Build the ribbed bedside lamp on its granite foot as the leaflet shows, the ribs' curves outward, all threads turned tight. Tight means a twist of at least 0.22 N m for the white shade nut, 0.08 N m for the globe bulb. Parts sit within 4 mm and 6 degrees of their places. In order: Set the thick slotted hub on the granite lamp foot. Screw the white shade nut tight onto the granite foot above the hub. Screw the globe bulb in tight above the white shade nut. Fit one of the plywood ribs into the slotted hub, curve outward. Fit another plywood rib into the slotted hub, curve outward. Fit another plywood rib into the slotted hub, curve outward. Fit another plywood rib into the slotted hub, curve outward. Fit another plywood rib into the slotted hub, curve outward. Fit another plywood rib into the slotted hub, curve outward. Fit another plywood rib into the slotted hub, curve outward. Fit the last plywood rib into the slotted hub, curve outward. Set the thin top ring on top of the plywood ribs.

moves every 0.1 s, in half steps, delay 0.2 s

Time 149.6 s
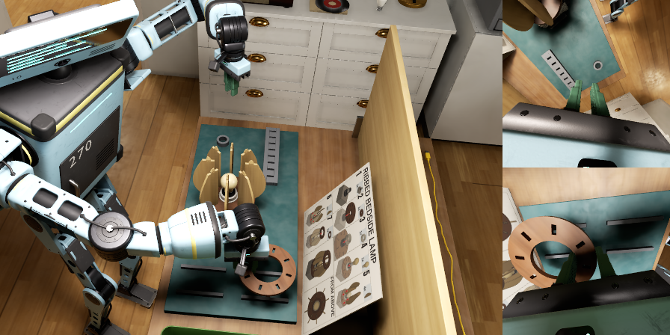C548 R508792423500600499400500493035e433738411 L496745549500600500435500576017e470711618

R488390524501496501500e503448497
R483402539501494501500e503454500
R476410557500492500500
R467424573500490500500
R460442586500488500500e502470507
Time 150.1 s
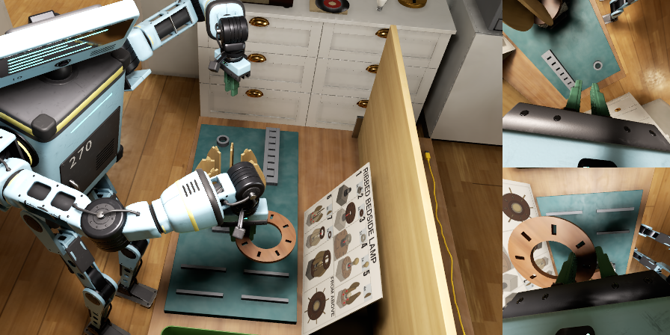C548 R505763430500600499401500490035e433724408 L496745549500600500435500576017e470711618

R459458590501488501500e502464510
R459474593501490501500e502462513
R459486593503490500500e505474518
R459496590503490500500e509490522
R460500589501490501500
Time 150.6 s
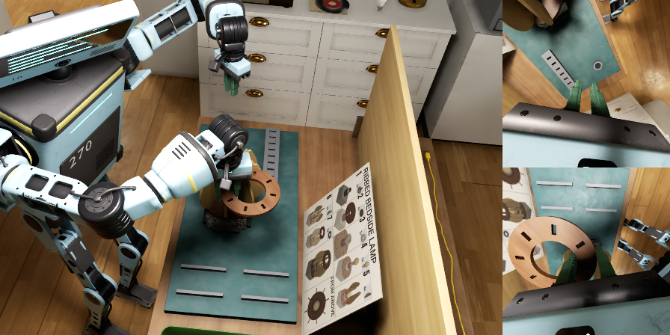C548 R495751454500600499402500480035e434714410 L496745549500600501435500576017e470711618

R460504592501490501500
R462498588501490499500
R468500572500492500500
R479502549500494500500
R489500523
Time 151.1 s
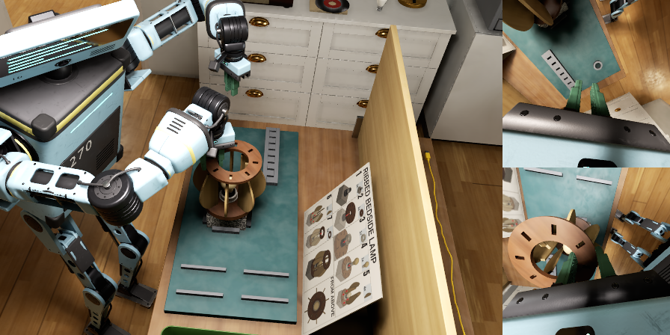C548 R484751478500600500404500471035e437713418 L496745549500600500435500576017e470711618

R497500506
hold
hold
hold
R501502496
R503504494
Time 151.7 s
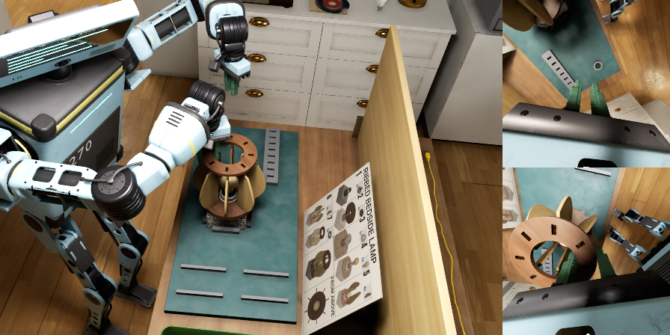C548 R482751482500600500405500469035e438713422 L496745549500600500435500576017e470711618

R504506493
R503506491499500499500
R503508494
R500508497
R500510500
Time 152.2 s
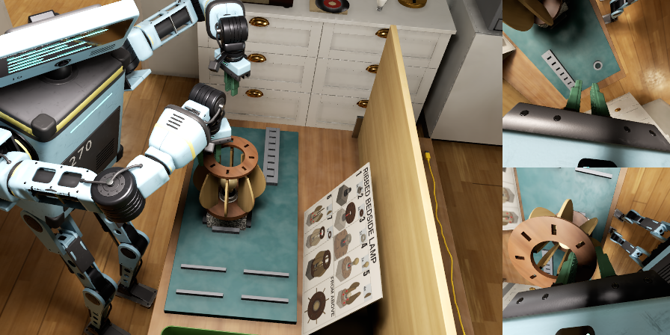C548 R483752481501600499405500469035e438714421 L496745549500600500435500576017e470711618

R500510500
R500508500
R500508500
R500508500
R500508500
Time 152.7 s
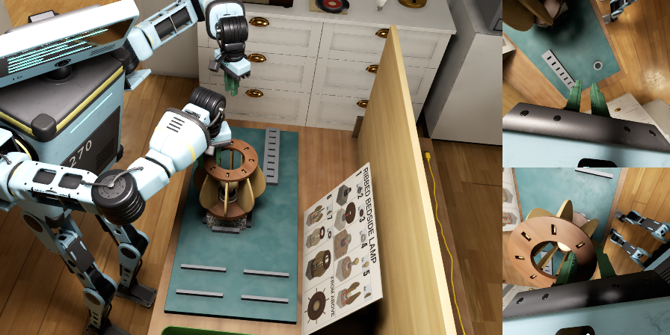C548 R483755480500600499405500469035e438715420 L496745549500600500435500576017e470711618

hold
hold
hold
R500502500500500500513
hold
hold
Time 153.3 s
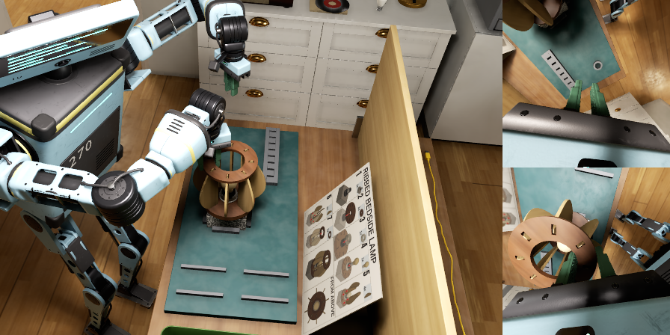C548 R483756480501600499405500469035e438716420 L496745549500600500435500576017e470711618

hold
R500492500
R500482500
R500464500e499472504
R499446499e493446504
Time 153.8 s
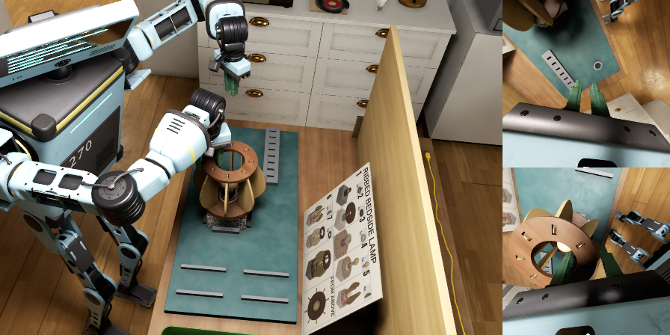C548 R483755480501600499405500469048e438716420 L496745549500600500435500576017e470711618

R494442483e487444491
R489454462e482464469
R480478437e473476444
R473490415e459476423
R467496401e452488414
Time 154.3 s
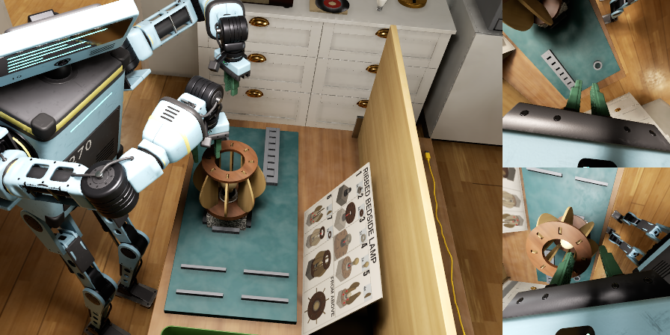C548 R482744477501600499405500469048e435706418 L496745549500600500435500576017e470711618

R464502398e452504414
R467500403e449506422
R470500412
R477496431
R484502452
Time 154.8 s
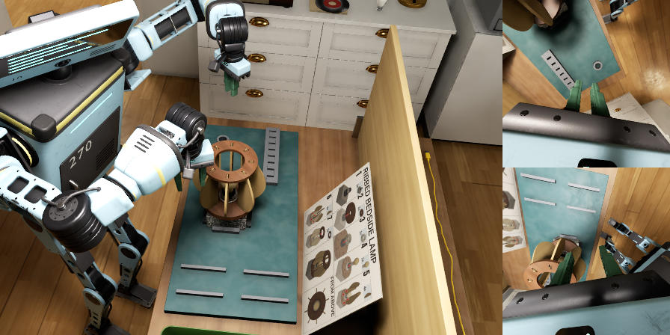C548 R472743449501600500405501469048e423704396 L496745549500600500435500576017e470711618

R494500475
hold
hold
R500500500
hold
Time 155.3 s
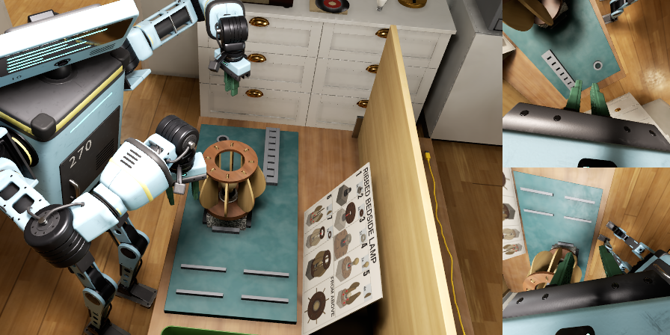C548 R469743440500600500405500469048e416705388 L496745549500600500435500576017e470711618

hold
hold
hold
hold
hold
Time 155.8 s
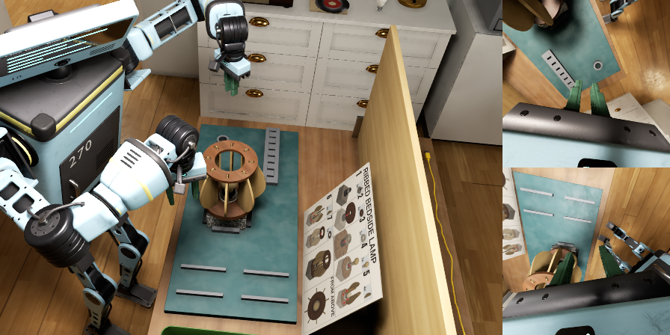C548 R469743440500600500405500469048e416705388 L496745549500600500435500576017e470711618

hold
hold
hold
hold
hold
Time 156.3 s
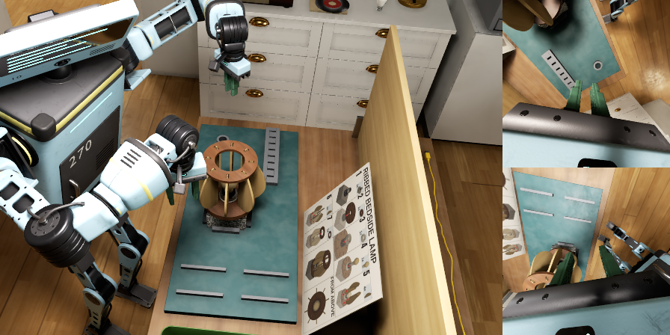C548 R469743440500600500405500469048e416705388 L496745549500600500435500576017e470711618

done
